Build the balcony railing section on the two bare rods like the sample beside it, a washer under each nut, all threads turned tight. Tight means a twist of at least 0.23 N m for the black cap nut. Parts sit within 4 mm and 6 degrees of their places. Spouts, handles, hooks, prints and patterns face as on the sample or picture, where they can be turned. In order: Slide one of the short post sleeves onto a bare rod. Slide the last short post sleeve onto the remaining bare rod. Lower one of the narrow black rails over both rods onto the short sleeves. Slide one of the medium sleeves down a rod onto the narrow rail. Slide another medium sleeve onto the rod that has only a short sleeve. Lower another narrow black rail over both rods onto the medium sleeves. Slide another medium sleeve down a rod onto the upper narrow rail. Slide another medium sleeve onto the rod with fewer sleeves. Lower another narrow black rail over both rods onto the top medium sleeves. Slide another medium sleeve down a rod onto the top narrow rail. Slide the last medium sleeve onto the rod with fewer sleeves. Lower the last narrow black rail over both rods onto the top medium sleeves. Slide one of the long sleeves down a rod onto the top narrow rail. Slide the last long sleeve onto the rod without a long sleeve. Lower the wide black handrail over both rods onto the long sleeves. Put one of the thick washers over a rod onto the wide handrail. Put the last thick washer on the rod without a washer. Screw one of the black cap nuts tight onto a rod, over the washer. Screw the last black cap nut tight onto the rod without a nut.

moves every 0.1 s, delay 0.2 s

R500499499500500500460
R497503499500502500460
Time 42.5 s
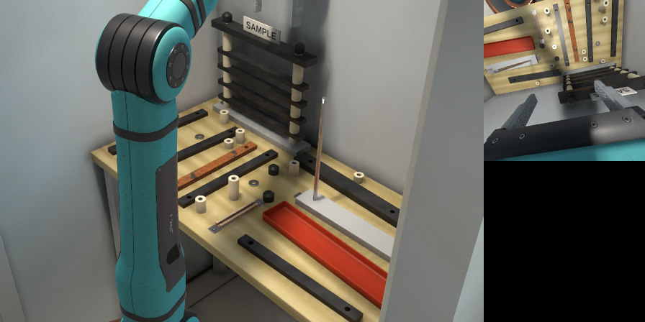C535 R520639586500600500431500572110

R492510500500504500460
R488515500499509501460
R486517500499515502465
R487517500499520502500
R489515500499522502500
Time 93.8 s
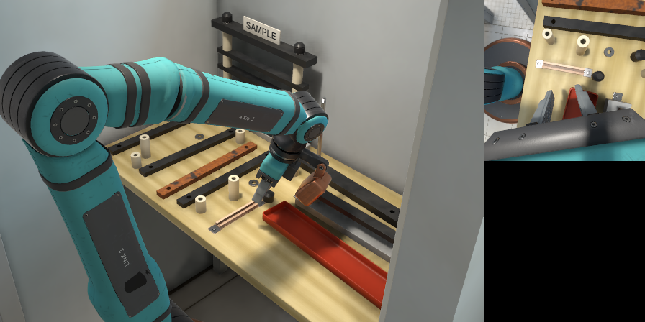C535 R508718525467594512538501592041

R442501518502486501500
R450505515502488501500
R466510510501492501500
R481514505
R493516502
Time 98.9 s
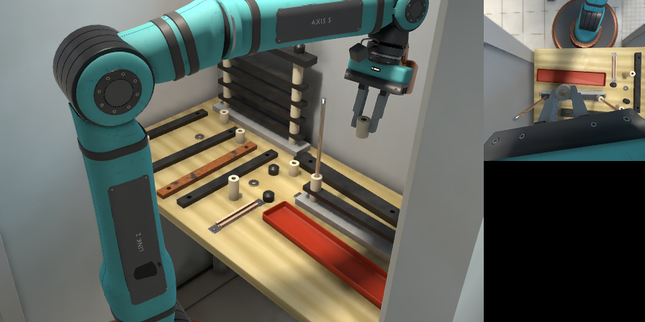C535 R561659499480594471416499554024

R559494484499484500500
R550498486500486500500
R534504491500491499500
R518509495500495499500
hold
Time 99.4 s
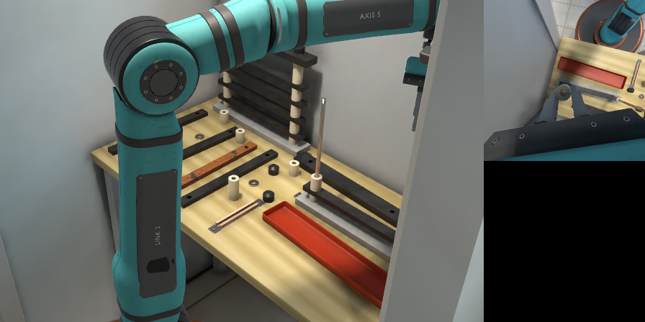C535 R587657492488593467405499532024

hold
R499500500
hold
hold
R499502500
R499505500
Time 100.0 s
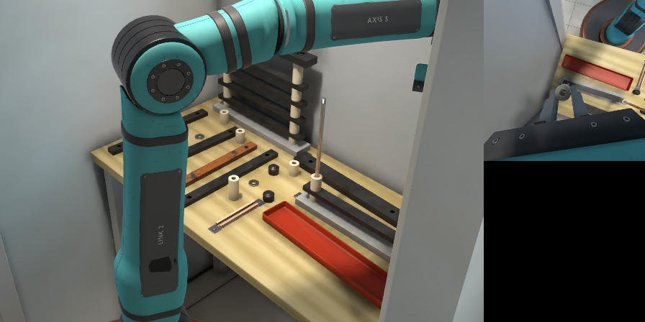C535 R590659491489593466405500530024

R499509500
R499511500
R499518500
R499528500
R499540500
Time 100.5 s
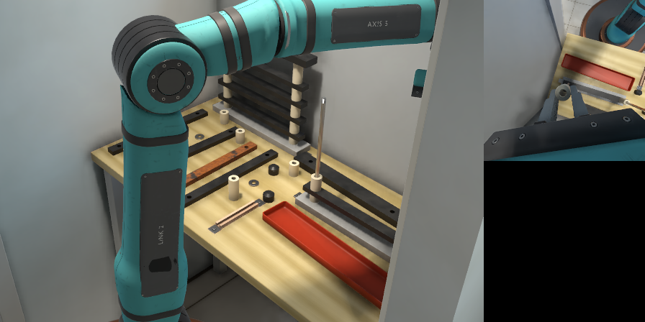C535 R590663491489593466405500530024

R499551500
R499557500
R499560500
R499561500
R499561500
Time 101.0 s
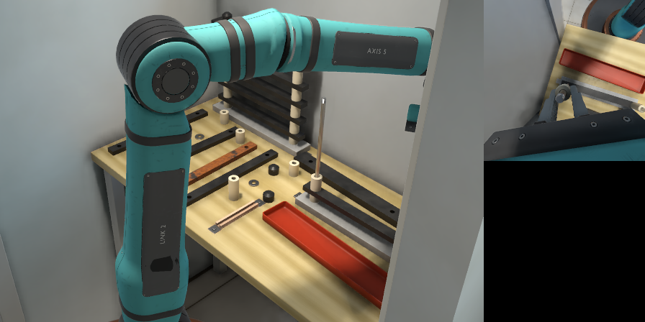C535 R590684491489593466405500530024

R500560500
R500558500
R500551500
R499542501
R499529501
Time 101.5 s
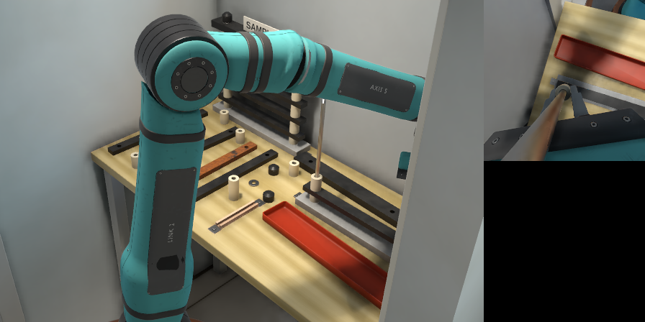C535 R590711491489593466405500530024

R499518500500500500522
hold
hold
R499499500
hold
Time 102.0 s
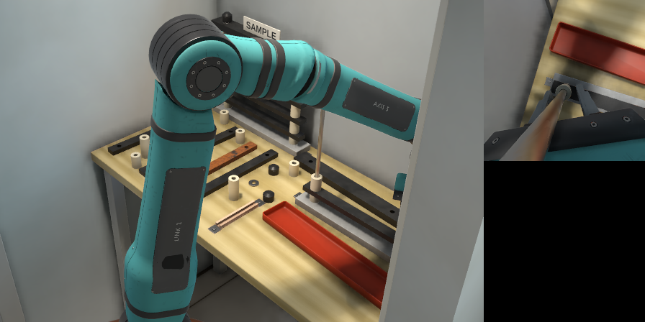C535 R590722491489593466405500530046

hold
R498495502500500497500
R496491504499500495500
R495484508
R495477512
R493464518500501499500
R487453522500502500500
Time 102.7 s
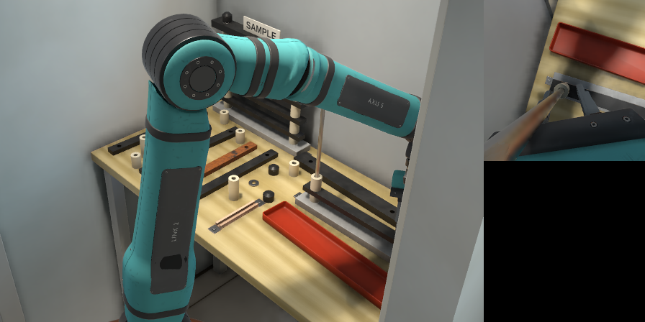C535 R589720493493593465405504530046

R479446525501504500500
R472447526501505500500
R465450525501507500500
R459453525501508500500
R453457525502509500500
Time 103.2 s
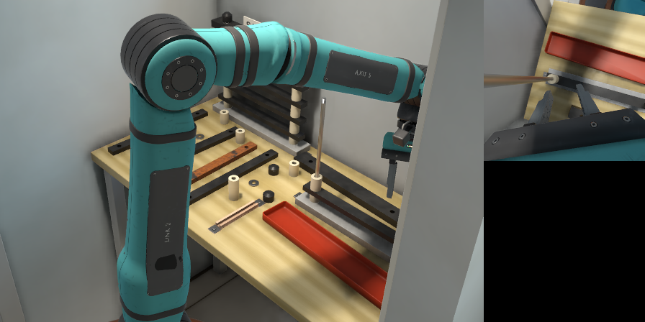C535 R583701502492594466406504533046

R449462525502509500500
R446468526502509500500
R444474527502509500500
R443480530502509500500
R442486531502509500500
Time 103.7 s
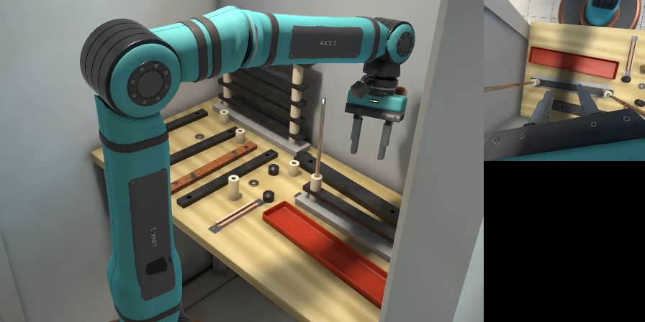C535 R562682514489594469411504545046

R442493533502509500500
R442499534502508501500
R443505536502507500500
R444510537502507500496
R445515537502507500500
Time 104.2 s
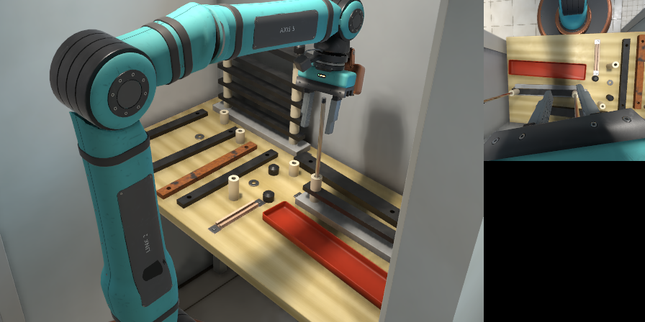C535 R537676528486595473418504557046

R446519536502507500500
R447523536503506500500
R448525536503506500500
R449528536502505500500
R451530535502505500500
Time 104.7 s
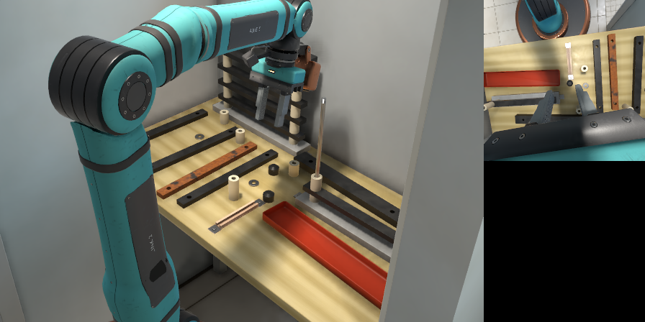C535 R513683544485596477424503564042

R452531535502505500500
R452532535503505500500
R452533535502505500500
R453534535502505500500
R453534535502505500500
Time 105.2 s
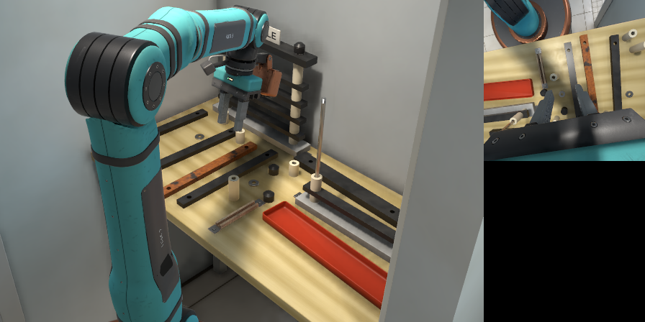C535 R491696560484597480428502570042

R454534536503504500500
R454534536503504500500
R455534535503504499500
R459534532502504499500
R464532527502503500500
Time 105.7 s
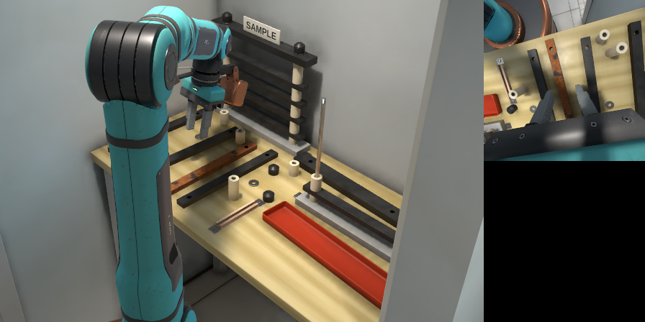C535 R471711576484597484433501574042

R476529518502502500500
R487524509
R496519503501501500500
R499515501
R500510500
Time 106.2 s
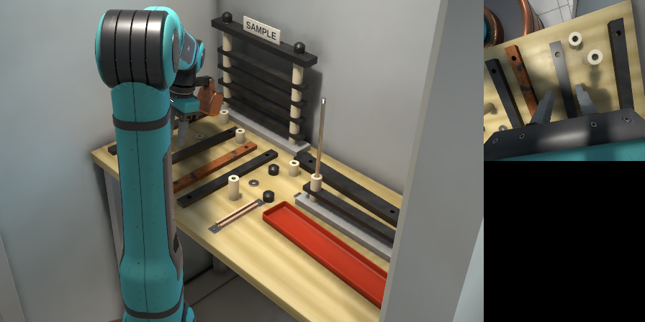C535 R457725587484598486436500577042

R500504499
hold
hold
hold
hold
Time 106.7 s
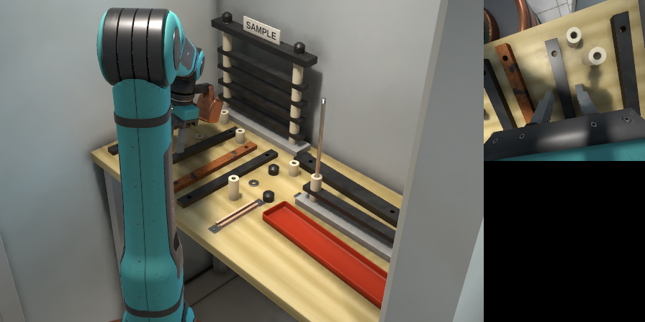C535 R457729588484598487436500577042

hold
R501498499
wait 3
R500509497
R501518495500499500500
R501523495
R501520497
R500512498
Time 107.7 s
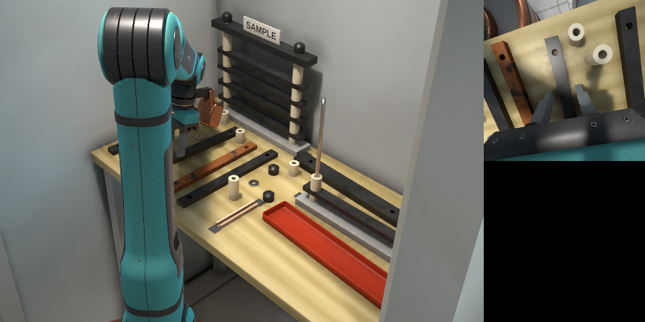C535 R457733587484598486436500577042

R500505499
hold
R500499499501500500460
R500499499501500500460
R500498499500500500460
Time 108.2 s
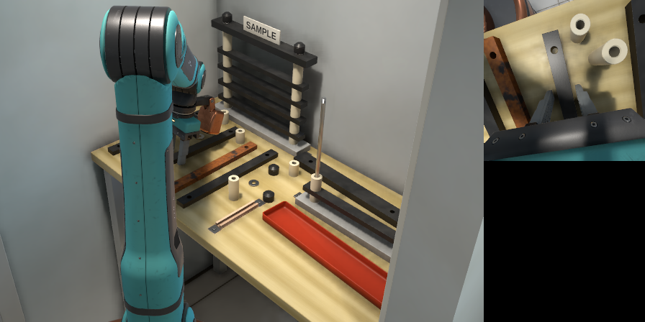C535 R457738587484598486436500577042

R500498499500500500474
hold
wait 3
R501489498
R502478497
R506461495500501500500
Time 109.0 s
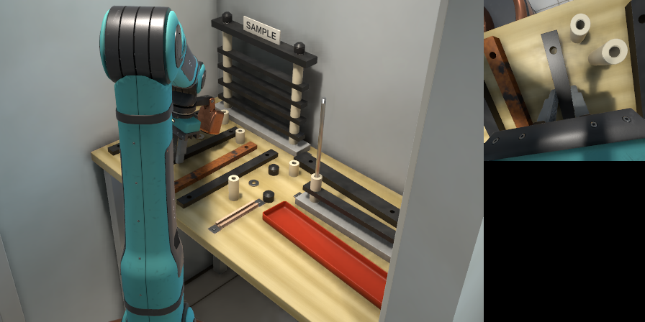C535 R457737586484598487436500577026

R510450492500502500500
R515442488500504500500
R518440485500505500500
R521440483500507500500
R524441482500509500500
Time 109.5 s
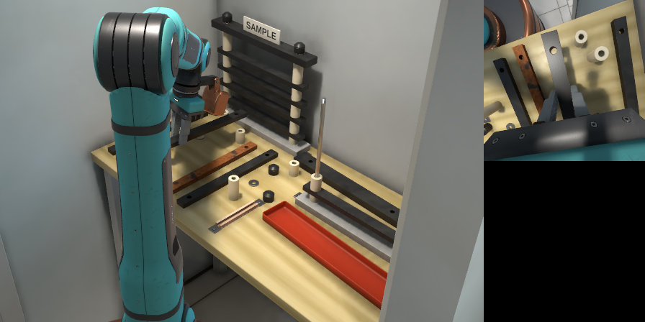C535 R461719584483598487438500579026

R527443481500511500500
R529445479500512500500
R532447478500514499500
R534449476500516499500
R537452475499518499500
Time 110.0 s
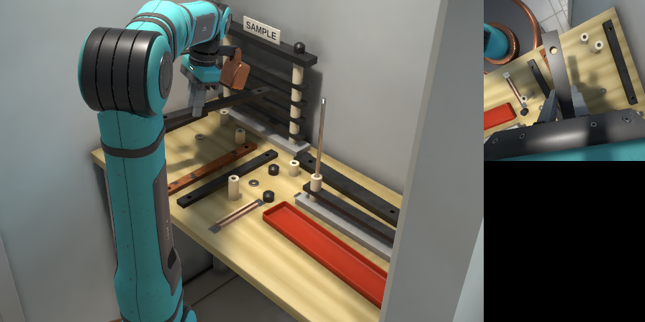C535 R473693575481598490452499587026

R539455474500519500500
R542458473500520500500
R544460472500521500500
R546464471499521499500
R547467471499521499500
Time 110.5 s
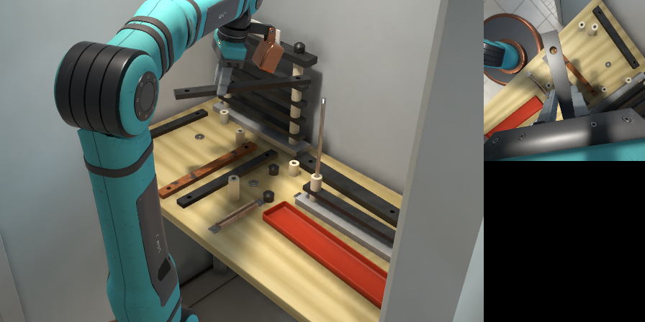C535 R490673564479598496479499598026

R549471471499522499500
R550475470500522500500
R552479470500523500500
R552484469500522499500
R553488469499522499500
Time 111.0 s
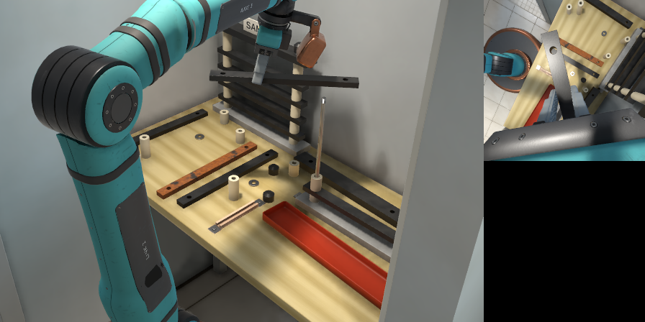C535 R511660551478598503512500599026

R553492469499522499500
R553496470499523499500
R553498470500523499500
R552501471500522499500
R550504471500522499500
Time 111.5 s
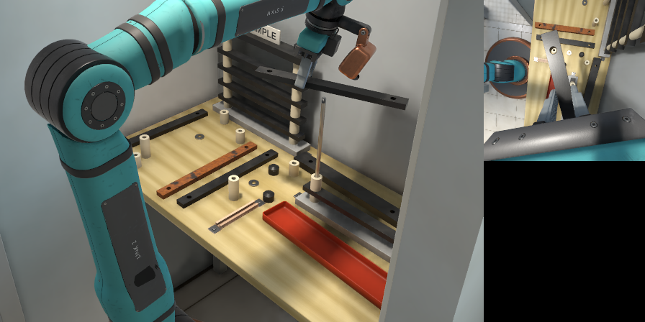C535 R535655538481598510546500589026

R546508474499520499500
R539511478499517499500
R526513485499512500500
R514514492
R504510497
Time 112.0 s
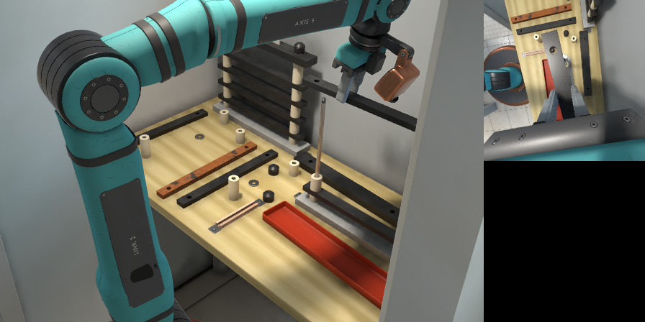C535 R555658526485598515570500571026

hold
R500500500500500499500
hold
hold
hold
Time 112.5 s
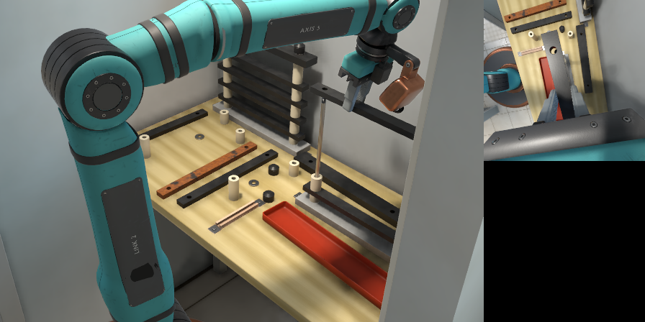C535 R557661525485598515573500568026

hold
R498499500
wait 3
R499502500498501501500
R499505500497501502500
R500507500
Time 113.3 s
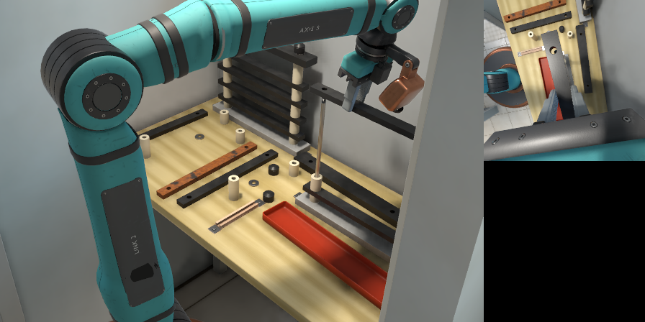C535 R557662525486598515573500568026

R500508500499500501500
R499508500
R499509500
R499516500
R499525499
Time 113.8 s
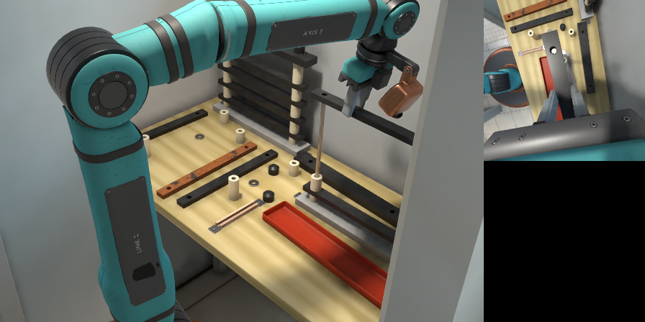C535 R557666526483598513573503568026

R499539499501500499500
R499550499502500498500
R499558499
R499561499501501498500
R499562499
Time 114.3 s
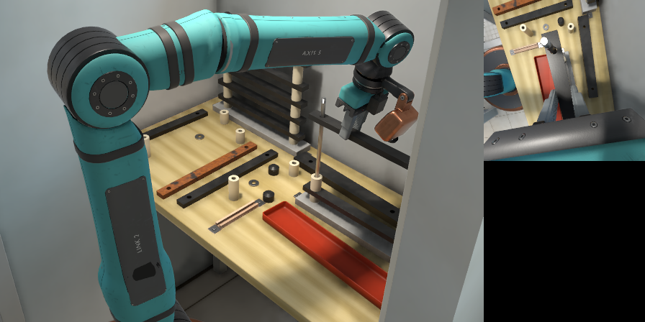C535 R557681526484598515573502568025

R499560499
R499553499500500499500
R500544500
R500530500
R499519500500500500521
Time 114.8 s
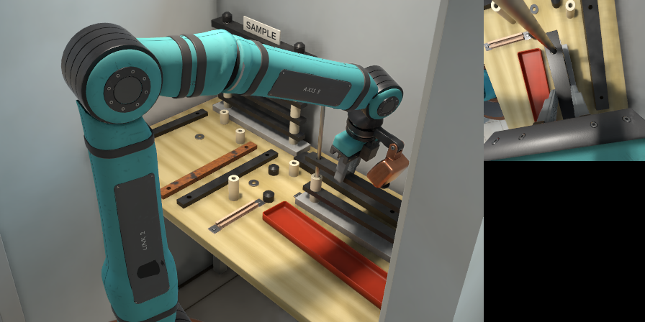C535 R557708526485598515574500568026

R499508499
hold
hold
hold
hold
R501497502499500501500
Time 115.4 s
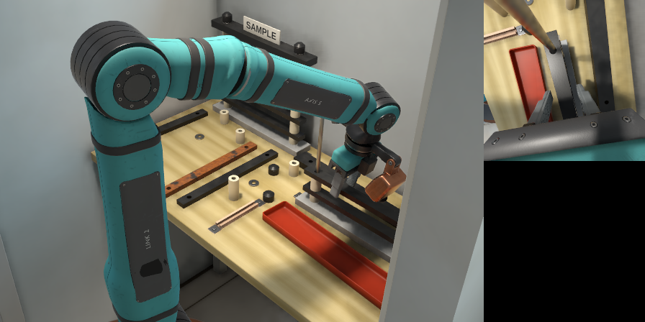C535 R557715526485598515574500568047

R502493502497500503500
R502489496
R499484486
R489478476501501501500
R478474472502502501500
R461474478502502501500
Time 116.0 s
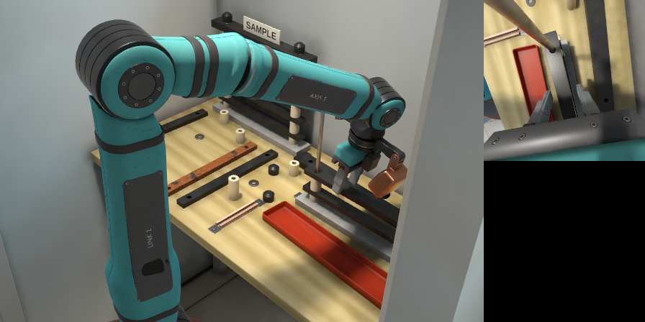C535 R558712524483598513574504567047

R448477487502502501500
R439484500502501501500
R437489509502501501500
R437495517502500502500
R437498522
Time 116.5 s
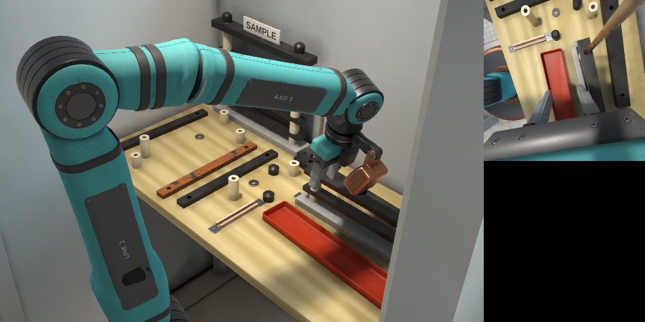C535 R541702517482597516576503565047

R438501525502499501500
R438502527502499501500
R439503529502499501500
R440504530502499502494
R441505532
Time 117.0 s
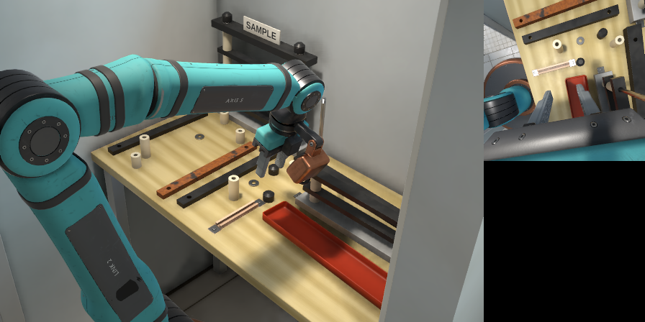C535 R513702526481596518575502566047

R442506533502499502500
R443507534502499501500
R443507535502499501500
R444508537502499501500
R444510538502499502500
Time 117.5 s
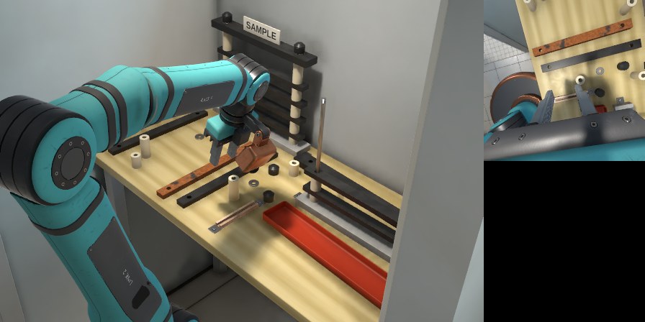C535 R487704540480596520575502567041

R445511539503499502500
R446511539
R446512539503500502500
R446513540
R446514540503499502500
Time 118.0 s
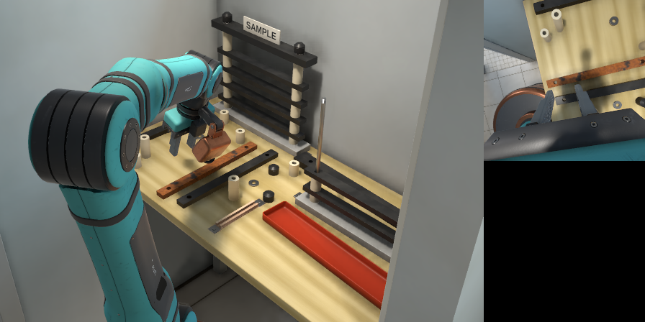C535 R463709557479595522574501568041

R448515539503499502500
R452517535
R459519530502500502500
R472519521
R485519511
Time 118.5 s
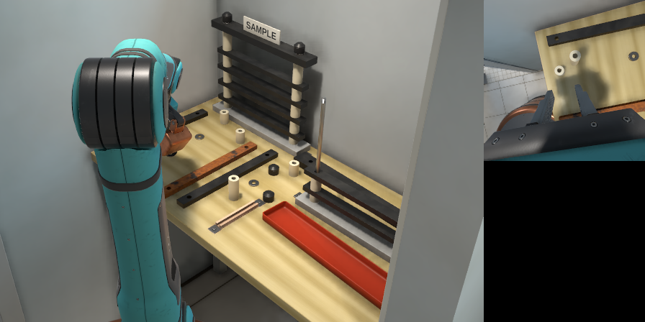C535 R440716574477594525573500568041

R494517504
R498514501
R499509500
hold
hold
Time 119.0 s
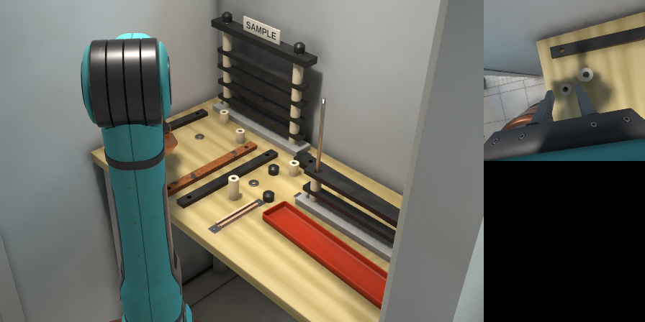C535 R433724580476593526574500568041

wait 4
R501498498
hold
hold
R500499499
hold
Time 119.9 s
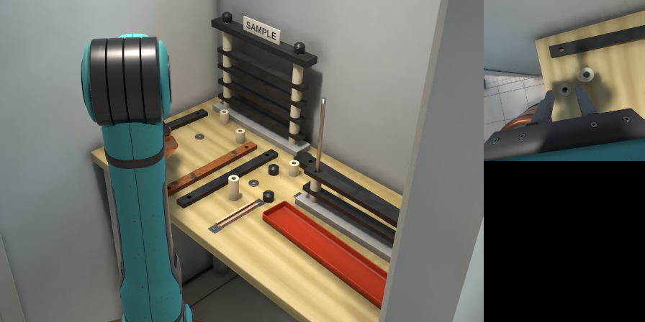C535 R433725580475593526573500568041

hold
R500505499
R500512499
R500520499
R500523499
R500519499
R500513499
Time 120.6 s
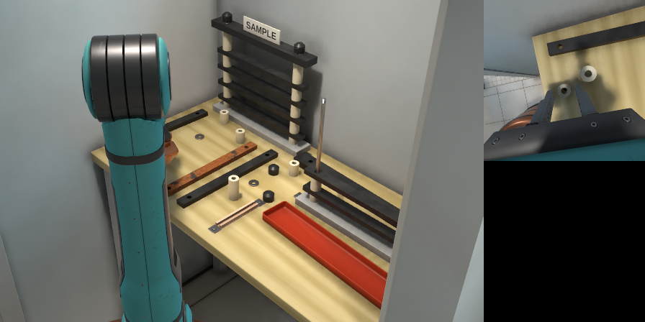C535 R433730580475593526573500568041

R500507499
hold
hold
R500498499501500500460
hold
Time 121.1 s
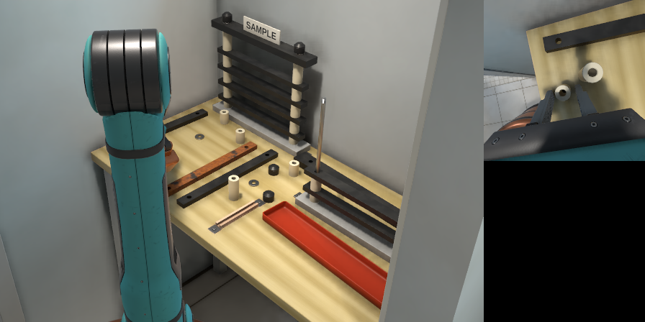C535 R433735580475593526573500568041

hold
hold
R500499499
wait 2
R503489498
R508479496
R520468492
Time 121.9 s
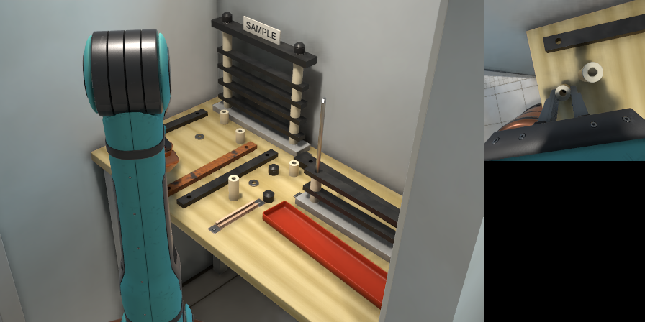C535 R433735580475593527573500568024

R533463487500501500500
R544460483500502500500
R549460481500503499500
R552462481500503499500
R553463481
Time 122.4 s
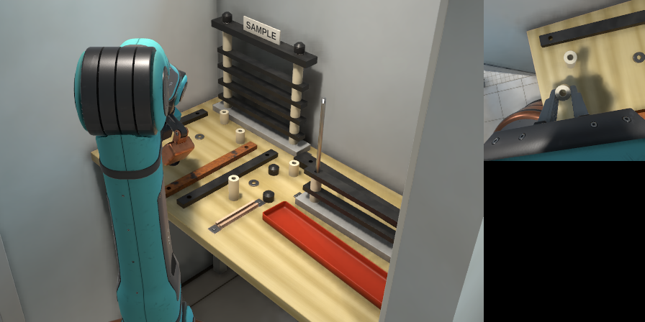C535 R445721575475593527574500567024

R553464481500502500500
R553463480500503499500
R553463480
R552463480499503499500
R552462481
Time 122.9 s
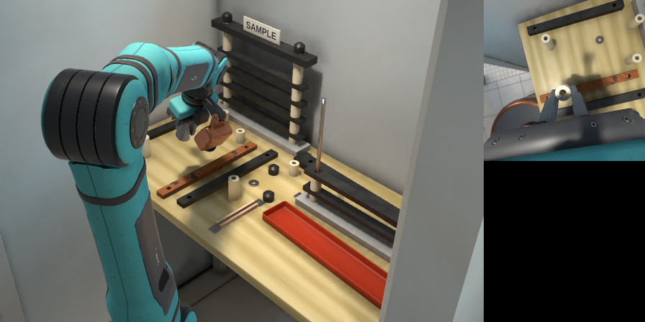C535 R469705567476593528577500564024

R552462481499503500500
R552461481
R552462481500503499500
R552462481
R552462482500503499500
